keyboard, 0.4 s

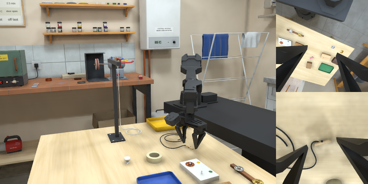R 197 401 877, 0 100 0, 52 0 -86, 66. L 498 71 472, -6 100 -2, 42 1 -91, 66. Camera 423, -1 21 98, 100 3 0

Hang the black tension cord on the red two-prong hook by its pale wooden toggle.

R> f9
